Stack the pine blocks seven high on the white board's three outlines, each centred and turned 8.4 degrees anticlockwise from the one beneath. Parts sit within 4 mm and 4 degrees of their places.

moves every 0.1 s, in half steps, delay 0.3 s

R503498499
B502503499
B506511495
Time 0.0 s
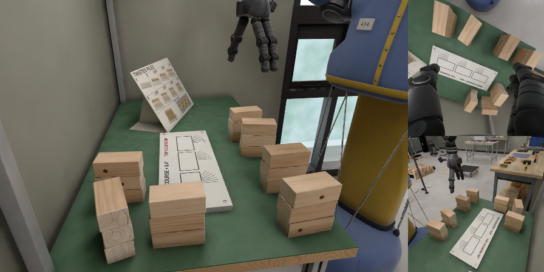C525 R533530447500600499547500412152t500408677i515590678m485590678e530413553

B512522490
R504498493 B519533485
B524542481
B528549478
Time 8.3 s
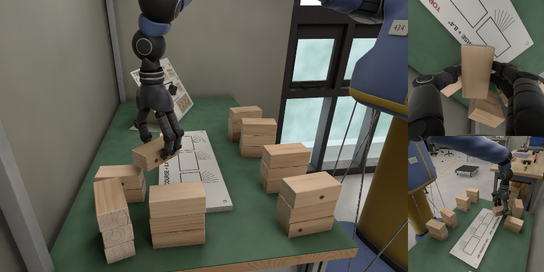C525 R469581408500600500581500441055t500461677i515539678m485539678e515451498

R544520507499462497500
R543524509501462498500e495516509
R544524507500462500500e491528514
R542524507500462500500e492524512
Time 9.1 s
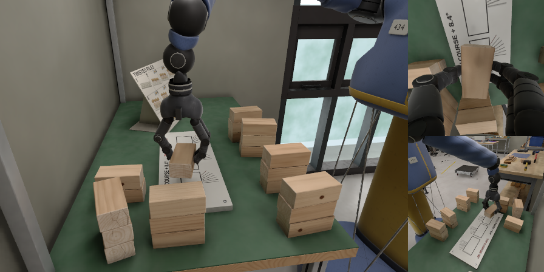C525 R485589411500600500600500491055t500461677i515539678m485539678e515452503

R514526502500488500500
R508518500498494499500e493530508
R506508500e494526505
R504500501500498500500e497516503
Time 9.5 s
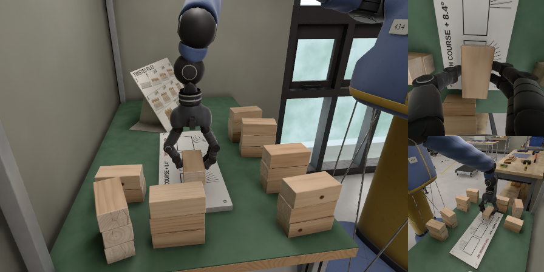C525 R491597413501600500599499512055t500461677i515539678m485539678e514454503

R503496499e499506497
hold
R500498500
R492508504
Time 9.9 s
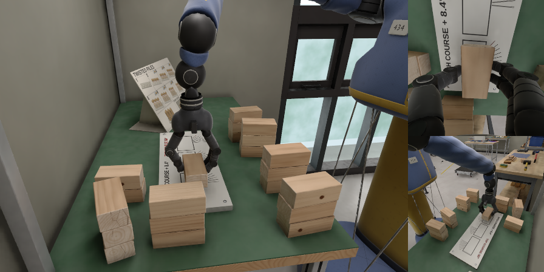C525 R492599413501600500599499515055t500461677i515539678m485539678e513457504

R487520507500502500500
R491528503
R497528501
R503520499
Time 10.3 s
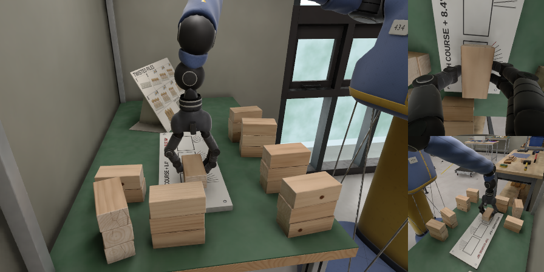C525 R491601413501600500599499515055t500461677i515539678m485539678e513458504

R504508499
R503500499499500502500
hold
hold
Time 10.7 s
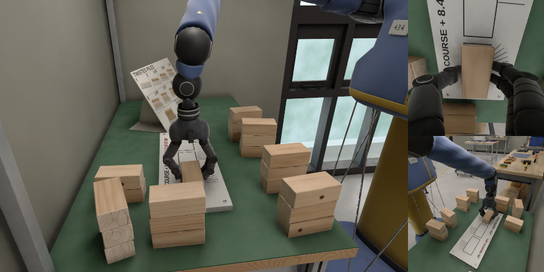C525 R490606414501600500599499514055t500461677i515539678m485539678e512462503

Rt500511498i500491499m500491499
R503496499t500504500i500497500m500497500
Rt500499500i500501500m500501500
Rt500498500i500502500m500502500
Rt500497500i500503500m500503500
Rt500496500i500504500m500504500
R503498499t500488500i500511500m500511500
Rt500487500i500511500m500511500
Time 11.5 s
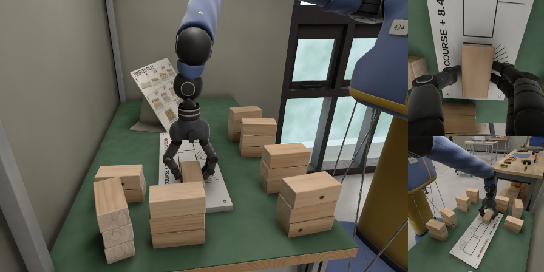C525 R490606414500600500599500514059t500459677i515541678m485541679e512462504

hold
R503492499
R501476498
R499456497502496501500
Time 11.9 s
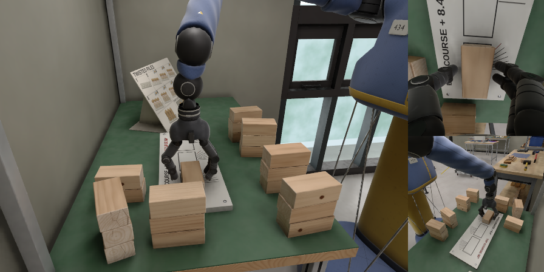C525 R490606414500600500599500514081t500447677i515551679m485551679e512462504

R490442497502490501500e508462494
R483438495502482501500
R471446493500474500500
R463460491500466500500e502494494
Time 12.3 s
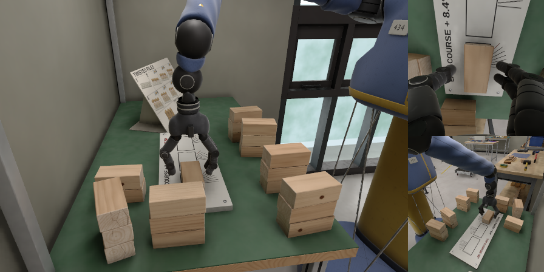C525 R489601413500600500599500516085t500445677i515553678m485553679e513460504

R459472490500462500500e497512495
R461480490500464500500
R461480490500464500500
R460478488500462500500
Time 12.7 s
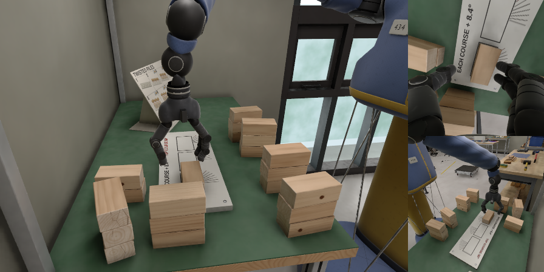C525 R483591412500600500594500533086t500445677i515553678m485553679e514452503

R461482490502462501500e499506477
R459484490499464502500e495518482
R461486490499464502500e498514480
R461488490499464502500e500508473
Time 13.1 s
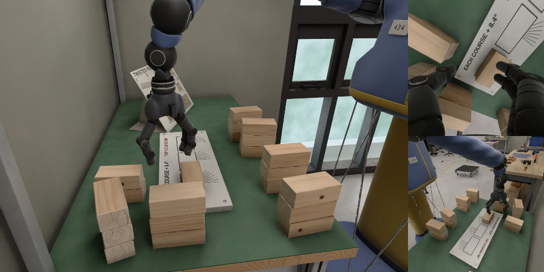C525 R475587410501600500582499557086t500445677i515553678m485553679e515451499

R461488490499464502500e498514472
R461490490500464500500e496522478
R461492490500462500500e496522472
R459492490499462502500e497522470
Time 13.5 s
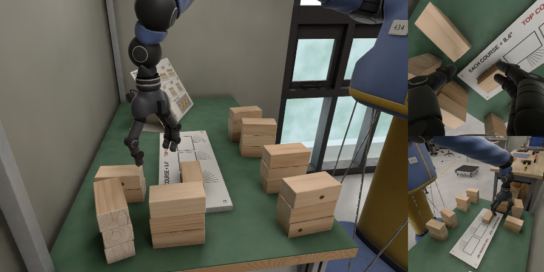C525 R466585408500600500563500577086t500445677i515553678m485553679e515453495

R461492490499464502500e497524470
R461492490499464502500e499522470
R461490490499464502500e499522464
R461492490499464502500e499526464
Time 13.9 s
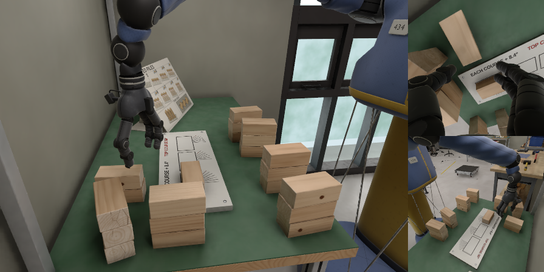C525 R455583406500600500536500593086t500445677i515553678m485553679e514455491

R463496491499466502500e500524460
R469500492499470502500e501520463
R477508493502476501500e502524465
R483512495501482503500e498532472
